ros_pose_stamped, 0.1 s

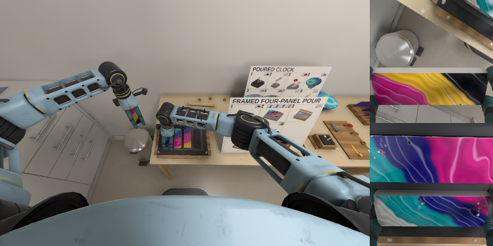R 427 95 25, 0 8 -100, -100 -2 0, 112, tips 19 -66 131, 19 68 130, -19 66 130, -19 -65 130. L 479 241 166, 0 0 -100, -88 -48 0, 112, tips 18 65 131, 19 -68 129, -19 -68 130, -19 65 131. Base. Head 0 57. Camera 124 2 647, 54 0 -84, 0 -100 0
right_pose: {position: {x: 0.4271, y: 0.0947, z: 0.0251}, orientation: {x: -0.713, y: 0.700, z: 0.029, w: 0.028}}
right_gripper: {position: 0.1117}
right_thumb: {thumb_x: 0.0187, thumb_y: -0.0659, thumb_z: 0.1305}
right_index: {index_x: 0.0186, index_y: 0.0676, index_z: 0.1297}
right_middle: {middle_x: -0.0186, middle_y: 0.0658, middle_z: 0.1300}
right_ring: {ring_x: -0.0186, ring_y: -0.0651, ring_z: 0.1299}
left_pose: {position: {x: 0.4794, y: 0.2411, z: 0.1656}, orientation: {x: 0.861, y: -0.509, z: 0.001, w: 0.000}}
left_gripper: {position: 0.1117}
left_thumb: {thumb_x: 0.0181, thumb_y: 0.0645, thumb_z: 0.1309}
left_index: {index_x: 0.0186, index_y: -0.0681, index_z: 0.1294}
left_middle: {middle_x: -0.0186, middle_y: -0.0679, middle_z: 0.1298}
left_ring: {ring_x: -0.0186, ring_y: 0.0651, ring_z: 0.1308}
base: {forward: 0.0000, left: 0.0000, turn_left: 0.000}
head: {pan: 0.001, tilt: 1.001}

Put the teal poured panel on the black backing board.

right_pose: {position: {x: 0.4259, y: 0.0936, z: 0.0244}, orientation: {x: -0.712, y: 0.701, z: 0.032, w: 0.024}}
right_gripper: {position: 0.1021}
right_thumb: {thumb_x: 0.0187, thumb_y: -0.0590, thumb_z: 0.1335}
right_index: {index_x: 0.0186, index_y: 0.0576, index_z: 0.1337}
right_middle: {middle_x: -0.0186, middle_y: 0.0438, middle_z: 0.1350}
right_ring: {ring_x: -0.0186, ring_y: -0.0441, ring_z: 0.1349}
left_pose: {position: {x: 0.4792, y: 0.2410, z: 0.1658}, orientation: {x: 0.861, y: -0.509, z: 0.001, w: 0.000}}
left_gripper: {position: 0.1017}
left_thumb: {thumb_x: 0.0181, thumb_y: 0.0521, thumb_z: 0.1339}
left_index: {index_x: 0.0186, index_y: -0.0467, index_z: 0.1351}
left_middle: {middle_x: -0.0186, middle_y: -0.0473, middle_z: 0.1354}
left_ring: {ring_x: -0.0186, ring_y: 0.0489, ring_z: 0.1350}
head: {pan: 0.004, tilt: 1.000}
